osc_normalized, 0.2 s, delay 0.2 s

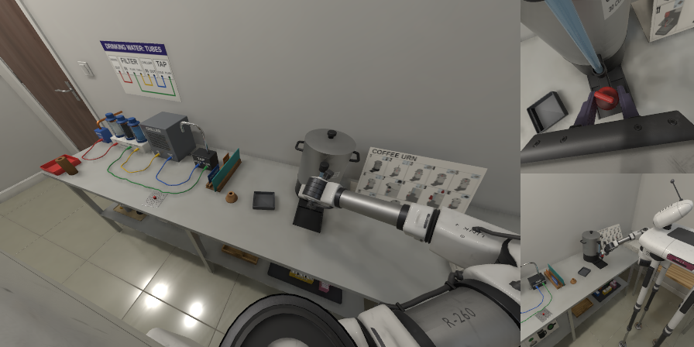R 750 -24 158, 58 -8 -81, -12 -99 1, 36. Base. Camera 249 28 714, 69 26 -68, 35 -94 0

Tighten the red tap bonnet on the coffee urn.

[-0.002, -0.004, 0.006, 0.021, -0.006, -0.621, 0.55, 0.000, 0.000, 0.000]
